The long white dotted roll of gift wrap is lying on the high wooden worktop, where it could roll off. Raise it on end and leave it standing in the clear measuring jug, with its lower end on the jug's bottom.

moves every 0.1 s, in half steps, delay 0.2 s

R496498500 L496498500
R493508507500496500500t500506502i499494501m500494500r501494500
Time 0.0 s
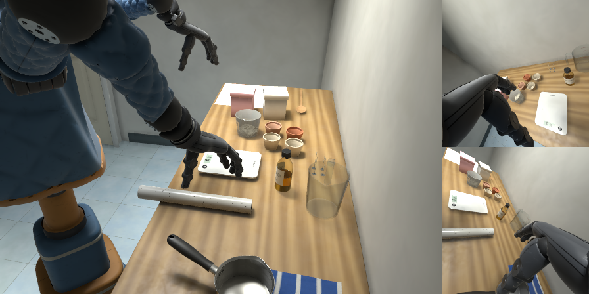C532 R494619409500600500584500555096t517487622i529606624m506607625r482607621e460514344 L485587513500600500416500445096t517513622i529394623m506393625r482393621e411555557

R486524517500490500500t500511502i499489501m500488500r501488500
R481542532500484500500t500512501i499489501m500488500r501488500
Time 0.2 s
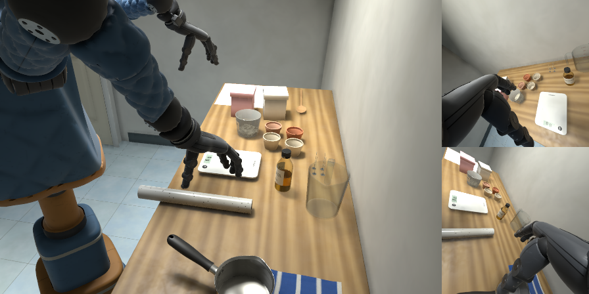C532 R493620411500600500583500556096t517490623i529602625m506604625r482603621e460515344 L484587513500600500416500445096t517513622i529394623m506393625r482393621e411555557

R476556544500478498500t500511500i500495500m500489500r501490500
R476554546500478498500t500503500i500495500m500495500r500495500
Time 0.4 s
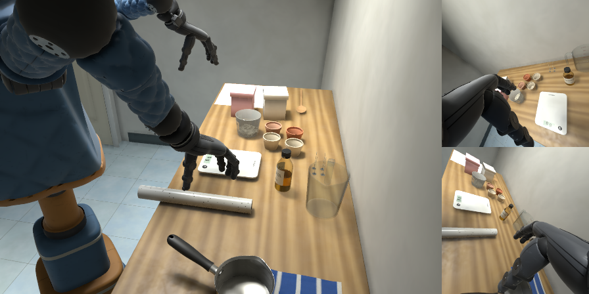C532 R492624413499600500580500560082t517497624i528595625m506597625r483596621e464522343 L484587513500600500416500445096t517513622i529394623m506393625r482393621e411555557

R482542540500482500500i500499500m500499500r500497500
R485532536500484500500t500507500i500495500m500498500
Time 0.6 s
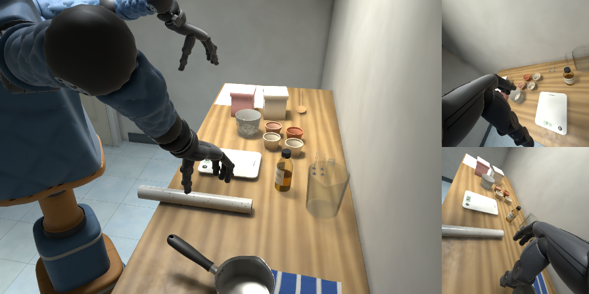C532 R489632420500600500573500568074t517501624i528592625m506592625r483591621e467534341 L485587513500600500416500446096t517513622i529394623m506393625r482393621e411555557

R487530533502486500500t500502500i500498500m500499500
R489530533500486498500t500505500i500496500m500497500e453648470
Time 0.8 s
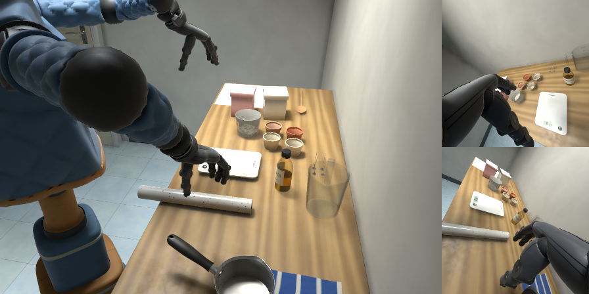C532 R488635422500600500570500571074t517502624i528592625m506592625r483591621e467543340 L485587513500600500416500446096t517513622i529394623m506393625r482393621e411555557

R490530539500484498500t500498500i500501500m500499500
R488532547500480500500i500501500
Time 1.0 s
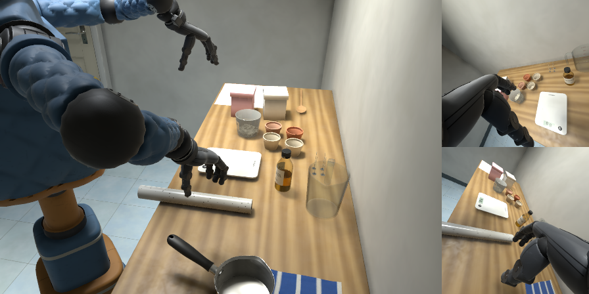C532 R488639426500600500566500575069t517505624i527590625m506590625r483591621e463559336 L485587514500600500416500446096t517513622i529394623m506393625r482393621e411555557

R489534555500478500500i500501500m500501500
R491540571502474500500
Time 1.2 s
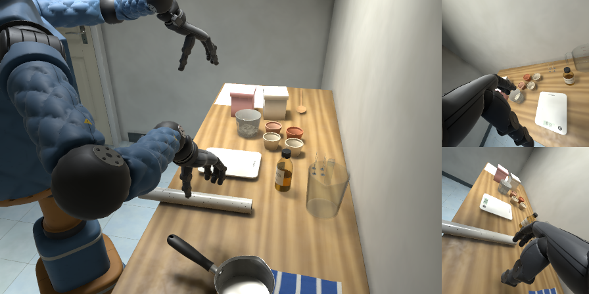C532 R487643431500600500561500579069t517504624i528590625m506590625r483591621e458574337 L484587513500600500416500445096t517513622i529394623m506393625r482393621e411555557

R492548583502470500500
R496548587500468498500
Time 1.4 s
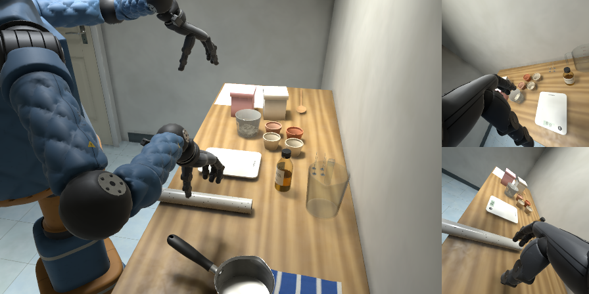C532 R486647438499600500553500585070t517503624i528590625m506590625r483591621e458585342 L485587513500600500416500445096t517513622i529394623m506393625r482393621e411555557

R498546587500466498500
R499544578500468498500
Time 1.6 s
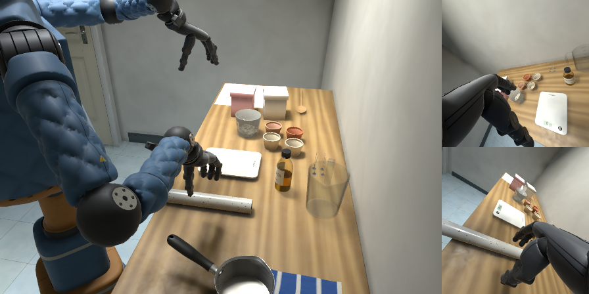C532 R486654450500600500539500592071t517503624i528590625m506591625r483591621e459595351 L485587514500600500416500445096t517513622i529394623m506393625r482393621e411555557

R502544564502472500500
R502542544502478500500
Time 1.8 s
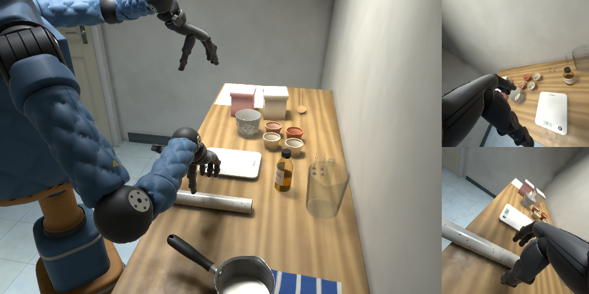C532 R486658457500600499531501595071t517503624i528590625m506591625r483591621e462601359 L485587514500600500416500445096t517513622i529394623m506393625r482393621e411555557

R500536524500486498500
R499520510500492498500
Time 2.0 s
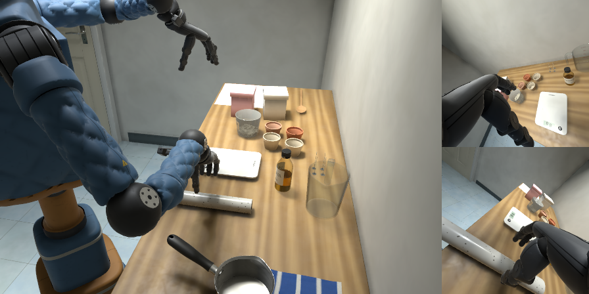C532 R487663462500600500522500598071t517503624i528590625m506591625r483591621e463604365 L485587514500600500416500445096t517513622i529394623m506393625r482393621e411555557

R498508502
hold
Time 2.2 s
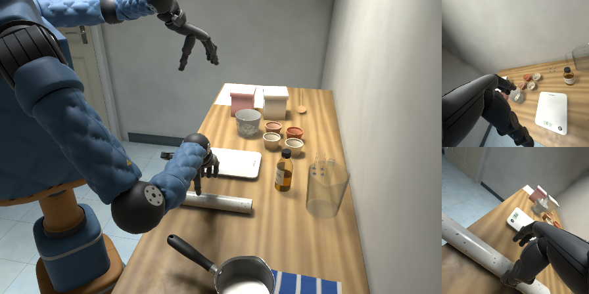C532 R487666464500600500519500598071t517503624i528590625m506591625r483591621e463605367 L485587514500600500416500445096t517513622i529394623m506393625r482393621e411555557

hold
hold
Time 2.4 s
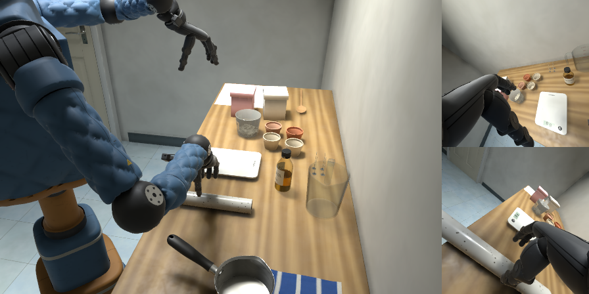C532 R487667464500600500518500598071t517503624i528590625m506591625r483591621e463605367 L484587513500600500416500445096t517513622i529394623m506393625r482393621e411555557

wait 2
R494496501
R494494501
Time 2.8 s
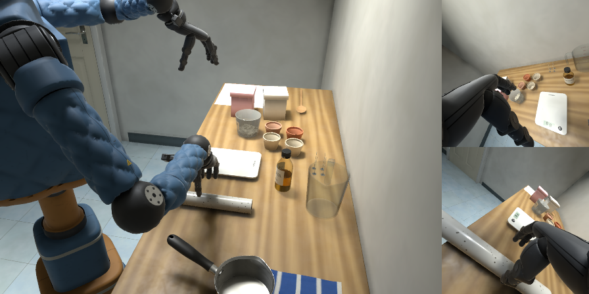C532 R487667464500600500519500598071t517503624i528590625m506591625r483591621e463605367 L485587514500600500416500445096t517513622i529394623m506393625r482393621e411555557

hold
hold
